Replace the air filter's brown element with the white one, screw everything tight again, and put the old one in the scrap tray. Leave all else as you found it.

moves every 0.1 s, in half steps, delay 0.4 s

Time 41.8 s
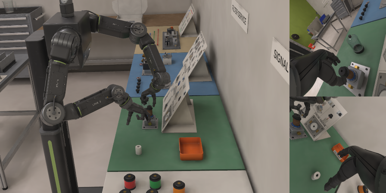C525 R483702618500600500597500524081t513489603i520589604m505590605r492534556l482533550e396664573 L496715691500600499576499435044t513489604i520433605m505432605r492466555l482467550e485621721

L496508500500634500500
L496508500500634500500e504488518
L496506500500634500500t500499500i500501500m500501500e505490534
L496506500500634500500t500493500i500507500m500507500e501508570
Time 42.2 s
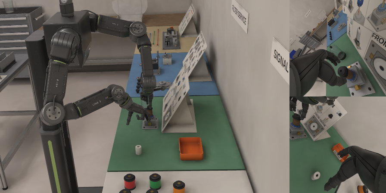C525 R483702617500600500597500524081t513489603i520589604m505590605r492534556l482533550e396663573 L497716691500600499507499400044t513489604i520433605m505432605r492466555l482467550e485619716

L496506500498632500500t500488500i500512500m500512500e496520600
L494506500498602498500t500488500i500512500m500512500e492524594
L494502502498560498500t500495499i500503499m500502499l500500499
Lt501486496i499506498m500505498r500500498l500500498
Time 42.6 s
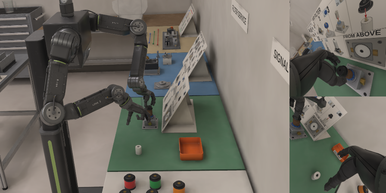C525 R483702617500600500597500524081t513489603i520589604m505590605r492534556l482533550e396663573 L497717691499600501434500425043t513489604i520433605m505433605r492466555l482467550e486616718

Lt502475491i498512496m499509496l501500498
Lt503472489i498515495m499513495r500500497l501500498
Li498515495l501500498
Lt504472488i498517494m500513495r500500498
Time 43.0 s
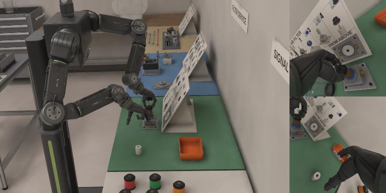C525 R483702618500600500597500524081t513489603i520589604m505590605r492534556l482533550e396663573 L496718691500600501404500470024t513479604i520443605m505443605r492466555l482467550e485619732

Li498517495r500500498l500500498
L500498502t503474489i498516495m500512495r500500498l500500498
Lt503475491i498514496m500511496r500500498
Lt503478492i498512496m500510496r500500498l500499498
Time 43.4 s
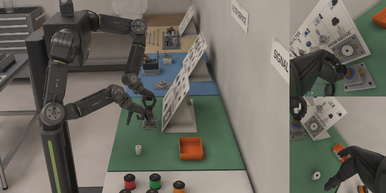C525 R483702618500600500597500524081t513489603i520589604m505590605r492534556l482533550e396663573 L496718690500600500404500471019t512476604i520444605m505445604r492466552l483467547e485619733

Lt502481493i499510497m500508497r500500498
Lt502484495i499509498m500507498r500499498
Lt502486496m500506498l500499499
L500500500i498508498
L500500500498496500500t501487496m500505498r499499499l500499499
L498500500498484500500i499507498e496516506
L498500502500466500500t502486496
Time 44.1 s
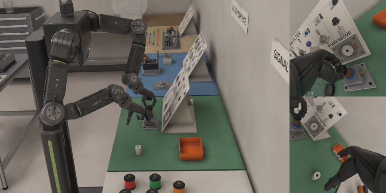C525 R483702618500600500597500524081t513489603i520589604m505590605r492534556l482533550e396663573 L496718690500600500404500471020t513477604i520444605m505445604r492466548l482466544e485619733

L498500502500442500500t502484496i499508498m500506498r500499499
L500500502500418500500t503482495i498509497m500507497e497522464
L500500500500396500500e505498430
L498500500500380500500t504482495r500499500e506486416
L498498500502370500500m499506498e502488420
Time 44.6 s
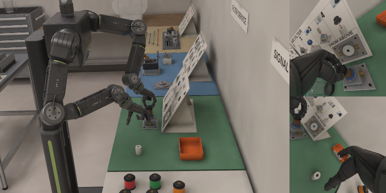C525 R483702618500600500597500524081t513489603i520589604m505590605r492534556l482533550e396664573 L497718690500600500407500464020t511477604i520445605m505445604r491465547l482465543e484621733

L498498500502366500500t505481494e499496436
L500498500500366500500t505480494m499507498e495502458
L498498502500366500500e495508472
L498498502500366500500i499510497m500507497e496512488
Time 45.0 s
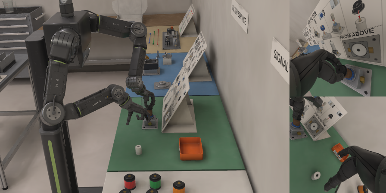C525 R483702618500600500597500524081t513489603i520589604m505590605r492534556l482533550e396664573 L497718691500600499440499420020t511478604i519445605m506446604r492464547l482465543e485622724

L498500502500366500500e496516504
L500500502500366500500
L500500504498366500500t503482494i499509497
L500500504498366500500
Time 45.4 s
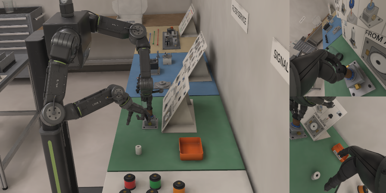C525 R483702617500600500597500524081t513489603i520589604m505590605r492534556l482533550e396663573 L497718690500600500514500401020t512477604i519445605m505445604r492464547l482465543e484622716

L500500504498366500500
L498500504500366500500
L498500504500366500500
L498498504498366500500t502481494i498511497m500507497
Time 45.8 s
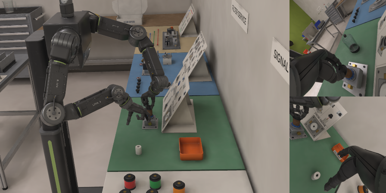C525 R483702618500600500597500524081t513489603i520589604m505590605r492534556l482533550e396664573 L496718690500600500580500440019t513477604i520444605m505446604r492464547l482465543e484625719

L498498504498364500500
L498498504498364500500
L498500504498364500500
L498500504498366500500t502481494i498510497
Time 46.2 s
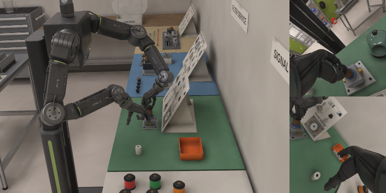C525 R483702618500600500597500524081t513489603i520589604m505590605r492534556l482533550e396664573 L497718690501600500599499514019t513477604i520445605m505446604r492464547l482465543e483627732

L496498502498366500500
L496498498496366500500
L496496498496370500500e527430473
L498498500496380500500e525448465
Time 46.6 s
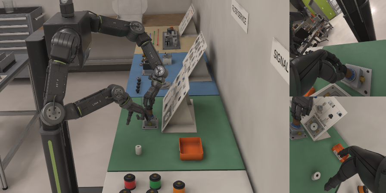C525 R483702618500600500597500524081t513489603i520589604m505590605r492534556l482533550e396664573 L497718690500600501559499581019t513477604i520445605m505446604r492464547l482465543e479625751

L498498504500390500500i499507498e514478478
L498498504504394498500e494518506
L498498502504386498500t505480494m500505498e475562529
L498500502502376500500t505481494e455602539
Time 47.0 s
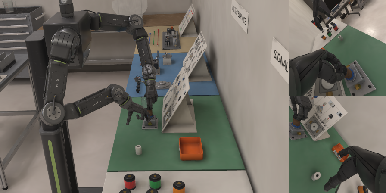C525 R483702618500600500597500524081t513489603i520589604m505590605r492534556l482533550e396664573 L497718690499600499485501599020t511479604i519446605m505447604r492464547l482465543e479616756

L498500504502368502500i500506498
L496500504502370502500m500504498
L496500502502380500500t504482495e489572458
L494500496502390500500e520528424
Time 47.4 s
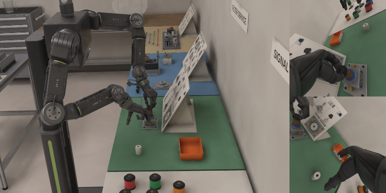C525 R483702618500600500597500524081t513489603i520589604m505590605r492534556l482533550e396664573 L497718690500600499428501569020t511479604i519446605m505447604r492464547l482465543e479617755

L494500496502388500500t503481494i498508498m500506498e563456363
L498500500504378500500t504481494i498510498m500508498e576414324
L500498502504370498500t505480493i498512496m500511496e558416327
L502498504506368498500t505480493i498513496m500512496e527450363
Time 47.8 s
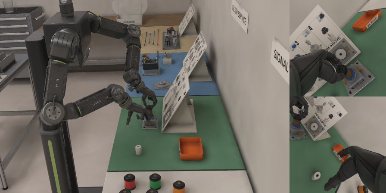C525 R483702618500600500597500523081t513489603i520589604m505590605r492534556l482533550e396664573 L497718690499600499400499501020t513478604i520445605m505446604r492464547l482465543e474633755

L500498502504400498500i498512496m500510496e508478418
Lt503480493i498511497
L500498502502480500500
Lt504481494m499509497
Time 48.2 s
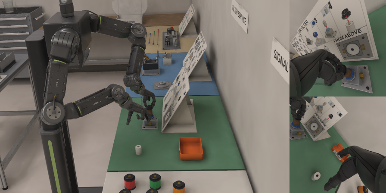C525 R483702618500600500597500523081t513489603i520589604m505590605r492534556l482533550e396663573 L496718690499600498422498437019t513476604i520444605m505445604r492464547l482465543e484624731

Lt504482494i498510497
L500498502500500500500m500508497
Lt502489497i499506498m500505498
L500500502500504500500t500498500i500501500m500501500
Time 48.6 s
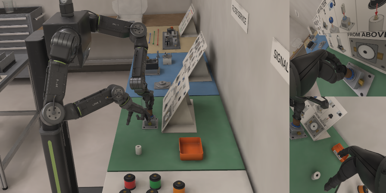C525 R483702618500600500597500524081t513489603i520589604m505590605r492534556l482533550e396663573 L496718690500600499456499410019t512477604i520444605m505445604r492464547l482465543e485621721

L500500502500508500500t500501500i500499500m500499500
L498500502500516500500t500501500i500499500m500498500
L498500502500536500500t500501500i500498500m501497500
L500500502500574500500t500502500i500497500m500497500e504484522
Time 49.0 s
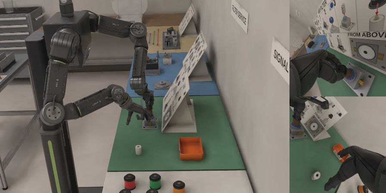C525 R483702618500600500597500524081t513489603i520589604m505590605r492534556l482533550e396663573 L496718690500600500457500410020t513477604i519444605m505445604r492464547l482465543e485621721

L500500502500608500500t500508500i500493500m500492500r500501502l500500501e499500562
L498500502500630500500r500502503l500501503e492510600
L496500502498636500500r500502506e479524630
L496498502498638498500t500502500m501499501l501502504e469520637
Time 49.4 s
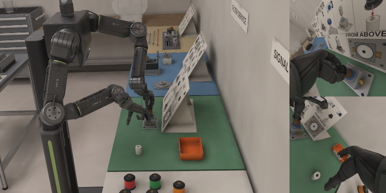C525 R483702618500600500597500524081t513489603i520589604m505590605r492534556l482533550e396663573 L497718690500600500449500414024t512479604i520443605m505443604r492464547l482465543e485621721

L496498502498640498500l500500503e457516641
L496498502498640498500t500499500r500500502e451508633
L498498502498640498500r500500502l500500501e460492603
L498498502496640498500l500500501
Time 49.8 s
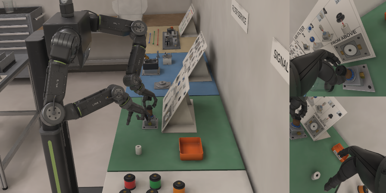C525 R483702618500600500597500524081t513489603i520589604m505590605r492534556l482533550e396664573 L497718690499600500406499466038t512486604i520436605m505436605r492466550l482466545e484621735

L500496502496640498500m500499500
L500496502496640500500r500500501l500500501
L498498502498640500500
L498498504500640500500e525484451
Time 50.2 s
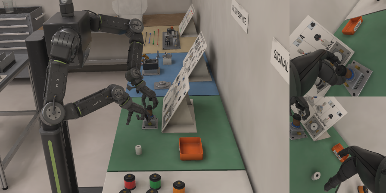C525 R483702618500600500597500524081t513489603i520589604m505590605r492534556l482533550e396663573 L497718690499600501411499545038t512486604i520436605m506436606r492466554l482466548e477623755

L498498502500640500500e521508446
L498496504502640500500e513534450
L498498504502640502500e505556448
L498500506504638500500e505560436
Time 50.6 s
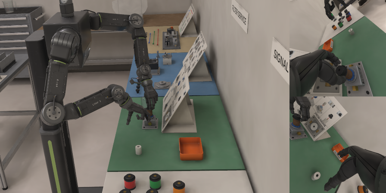C525 R483702618500600500597500524081t513489603i520589604m505590605r492534556l482533550e396664573 L497718690501600500472501596038t512486604i520436605m506435606r492466555l482467549e479616756

L500500506504638500500
L500500502502638500500
L500498500502640500500
L498498498502640500500
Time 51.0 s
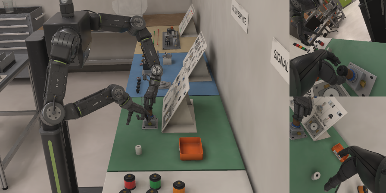C525 R483702618500600500597500524081t513489603i520589604m505590605r492534556l482533550e396664573 L497718690501600499552501585038t512486604i520436605m506435606r492466556l482467549e481619748

L498498498502640500500
L498498498502638500500
L498498500502640500500
L498498502502640498500e503482450
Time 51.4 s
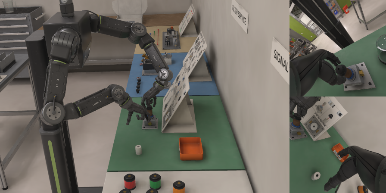C525 R483702618500600500597500524081t513489603i520589604m505590605r492534556l482533550e396663573 L497718691500600499598500521038t512486604i520436605m506435606r492466556l482467549e483625733

L498498502502640498500e503482468
L498498500502640498500e504484486
L498498500502640500500e504482498
L498498498500640500500
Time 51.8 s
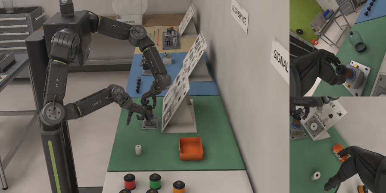C525 R483702618500600500597500524081t513489603i520589604m505590605r492534556l482533550e396663573 L497718690500600499582500443038t512486604i520436605m506435606r492466556l482467549e484624719

L498498498500638500500e506472508
L496500500500638500500e506474520
L496500500500638500500e505490556
L494500502498638500500e500510590
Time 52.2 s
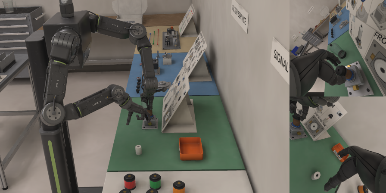C525 R483702618500600500597500524081t513489603i520589604m505590605r492534556l482533550e396664573 L497718691500600500514500401038t512486604i520436605m506435606r492466556l482467549e484621716

L496498500498624500500t500495500i500504500m500505500l501501501e494520606
L496498502498586498500t500490500i500510500m500511500e492518584
L498498502498546498500t500494499i500503500m499503499l501500500
Lt501500500i500501500m500502500
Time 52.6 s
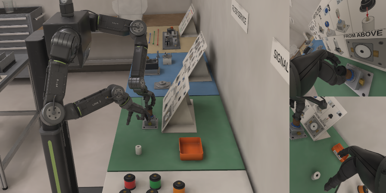C525 R483702617500600500597500524081t513489603i520589604m505590605r492534556l482533550e396663573 L497718690499600500437500423038t512486604i520436605m506435606r492466556l482467549e486617719

L498500500t500501500i500504500m500503500
Lt501490498i500507499m500507499r500500499
Lt502477493i499512497m499512496r500500497l500500498
Lt503468487i498515494m499515493
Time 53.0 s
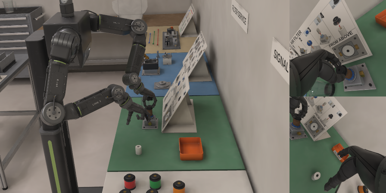C525 R483702618500600500597500524081t513489603i520589604m505590605r492534556l482533550e396664573 L497718690500600500405500470025t513480605i520442605m506442605r492466556l482467550e485619733

L498498502500496498500t502473490i498513496m499513494l500500498
L500498502500462498500t501478492i499511496m500512495r500500498l500500498
L500498504500418500500t501477492r500500498e495530472
L498500504500380502500t500482495i499508498m500509497r500500498l500500498e501516438
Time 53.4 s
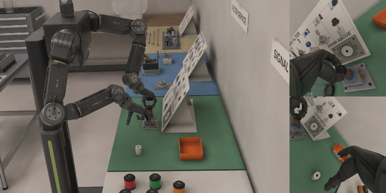C525 R483702617500600500597500524081t513489603i520589604m505590605r492534556l482533550e396664573 L497718690500600500404500471021t513478604i520445605m505444605r492466555l482467549e485619734

L498500502500364502500t500484495i498506498m500508497r500500498e504496414
L498498502502358500500r500500498l500499498e502490416
L498498502502358500500r500500498e499494430
L496498502500358500500t501485495m499507497r500500498l500499498e497502450
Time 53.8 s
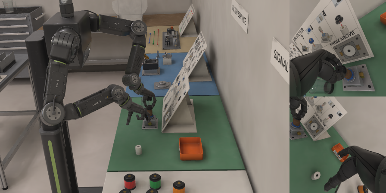C525 R483702618500600500597500524081t513489603i520589604m505590605r492534556l482533550e396664573 L497718690500600499411500454019t513477604i520447605m505445605r492466552l482467547e484622732

L496498502500360500500e495506468
L496498500500360500500t502484495m499508497r500499499e496516484
L496498500500360500500t503481495i499508498m500510497l500499499e496520504
L496498498498358500500t503479493i499509497m500511496r500499499
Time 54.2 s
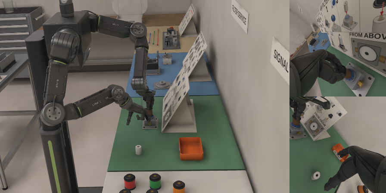C525 R483702617500600500597500524081t513489603i520589604m505590605r492534556l482533550e396663573 L497718690500600500473500404020t512478604i520446605m506445605r492466550l482466545e485621719

L498498500498358500500i499510497
L498498500498360502500t501482494r499499499
L498498500498360502500t501484495i498509497m499511496
L498500500498360500500t500485495m499510496e494506590
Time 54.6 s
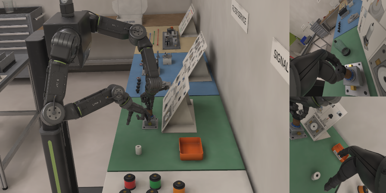C525 R483702618500600500597500524081t513489603i520589604m505590605r492534556l482533550e396664573 L497718691501600500553500415020t513477604i520446605m505444605r492466548l482465543e484623716

L498500500498360500500t500486496i498508498r500499500
L500498500500360500500i499508498m499509497
L500498500498358500500t500485496
L500498500498358500500
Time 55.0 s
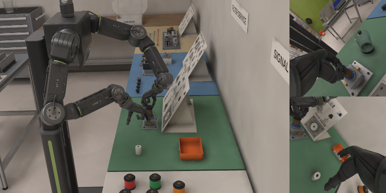C525 R483702618500600500597500524081t513489603i520589604m505590605r492534556l482533550e396664573 L497718690500600500598500483020t514477604i520445605m506444605r491465547l482465543e483627726

L500498500498358500500
L500498500498360500500
L500498498498360500500
L500498496496362500500t499486496m500508497e520430488
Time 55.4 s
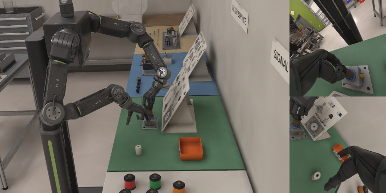C525 R483702618500600500597500524081t513489603i520589604m505590605r492534556l482533550e396664573 L497718690500600501579499561020t514477604i520445605m505445605r491464547l482465543e481625744

L502498496496362498500t498486496i499507498m500507497e521452472
L502498500500362498500i499504499m500505498e506496488
L500500504504360500500t499484496i500502500m500503499e482546518
L498500504504360500500i500501500m500502499e459596537
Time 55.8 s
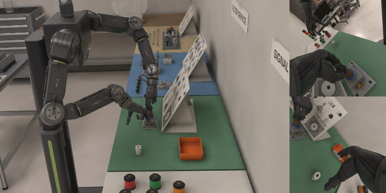C525 R483702618500600500597500524081t513489603i520589604m505590605r492534556l482533550e396664573 L496718690500600501507499600020t514478604i520445605m505445605r491464547l482465543e478619756

L498502504504360502500t501484496e451620525
L498502504502360502500t503485497
L496502502502360502500t504486497e489584446
L494502496502366502500t503487497i499502499e549494377
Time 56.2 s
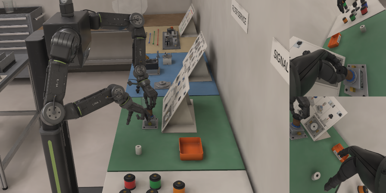C525 R483702618500600500597500524081t513489603i520589604m505590605r492534556l482533550e396664573 L497718690500600498432502573021t512481605i520448605m506447605r491464547l482465543e479616755

L496502498502374500500t502488497e578432330
L500500500504376498500i498506498m499506498e572410320
L502498502504370498500t504487496i498508498m499509497e541434345
L500498500504380498500t503482494i498509497m499509497e518460384
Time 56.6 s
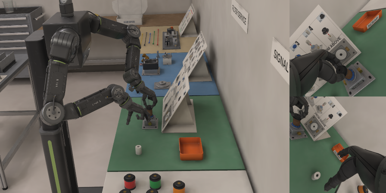C525 R483702618500600500597500523081t513489603i520589604m505590605r492534556l482533550e396664573 L497718690499600499400499499020t512479605i520446605m506446605r491464547l482465543e473634755

L498498500502420500500t503479493
hold
hold
L498498500500498500500
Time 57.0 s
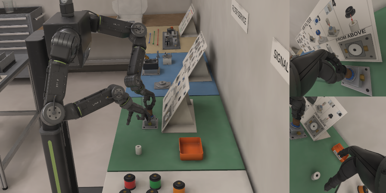C525 R483702617500600500597500523081t513489603i520589604m505590605r492534556l482533550e396663573 L497718690500600499428499430020t512478604i520446605m505446604r491464547l482465543e484623729

hold
Lt503481494
Lt502484495i499508498m500507498
L500500500500502500500t501493498i500503499m500503499
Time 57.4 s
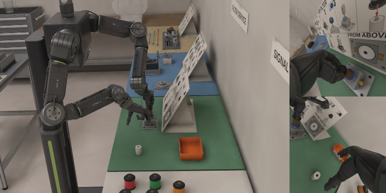C525 R483702618500600500597500524081t513489603i520589604m505590605r492534556l482533550e396664573 L497718690500600500457500410019t513478604i519446605m504446605r491464547l482465543e485621721

L500500500500506500500t500501500i500499500m500500499
L498500502500512500500t500501500m500499500
L498498502498522500500t500502500i500498500m500498500
L498500502498554500500t500502500i500498500m500498500
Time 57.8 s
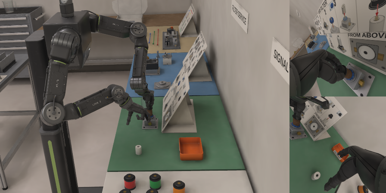C525 R483702618500600500597500524081t513489603i520589604m505590605r492534556l482533550e396664573 L497718690500600500457500410020t513477604i519445605m504445605r491464547l482465543e485621721

L498500502500592500500t500505500i500495500m500495500e501496546
L496500502500622500500t500506500i500493500m500493500r500500503l500500502e496506584
L496500502500634500500m501494500l500501503e485522620
L496500502498638500500r500503504l501502505e473524637
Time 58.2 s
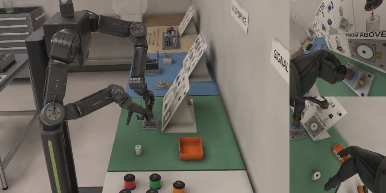C525 R483702618500600500597500524081t513489603i520589604m505590605r492534556l482533550e396664573 L497718690500600500449500414024t512480604i520443605m504443605r491464547l482465543e485620721

L496498502498638498500r500502505l500501503e461522643
L496498502498640498500r500500503l501502503e453514637
L498498504498640498500r500499503l501501502e452504619
L498498504498640498500r500500502l501501502
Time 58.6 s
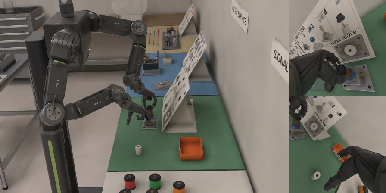C525 R483702618500600500597500524081t513489603i520589604m505590605r492534556l482533550e396664573 L497718690499600500406499466036t512485604i520437605m505436605r491464550l481465545e485620732

L500498504496640498500
L500498502496640498500l500500501
L498498502498640500500
L498498502500640500500
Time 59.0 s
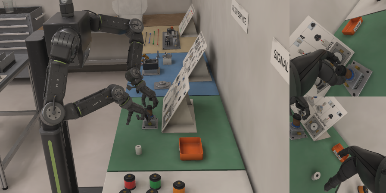C525 R483702618500600500597500524081t513489603i520589604m505590605r492534556l482533550e396663573 L497718690499600501411499545038t512486604i520436605m505436605r492465554l482467549e478623754

L498496502500640502500e525492445
L500496502500640502500e515522450
L498498504502640502500e507550452
L498500506502638500500e503562446
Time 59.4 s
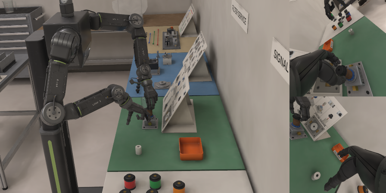C525 R483702618500600500597500524081t513489603i520589604m505590605r492534556l482533550e396664573 L497718690501600500473501596038t512486604i520436605m505436605r492466555l482467550e478616757

L500502506504638500500e504558428
L500500504502638500500
L500500502502638500500
L498498498502638500500
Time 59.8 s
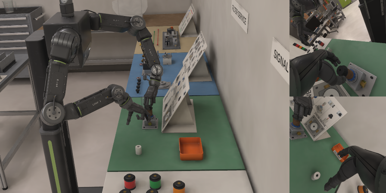C525 R483702618500600500597500524081t513489603i520589604m505590605r492534556l482533550e396663573 L497718690500600499552501585038t512486604i520436605m505436605r492466555l482467550e481618749

L498498498502638500500
L498496498502640500500
L498498500502640498500
L498498500502640498500
